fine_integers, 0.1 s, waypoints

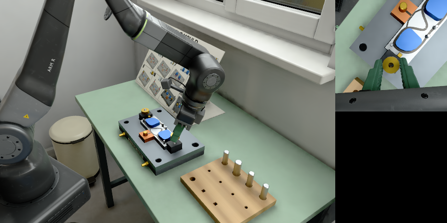R 394 -280 87, -13 32 -94, 94 35 -1, 28. Camera -166 -630 611, 69 47 -56, 56 -83 0
39362,-27992,8695,-16158,-23277,-2774,2807

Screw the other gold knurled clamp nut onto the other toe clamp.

39366,-27976,8242,-16124,-23453,-2830,0
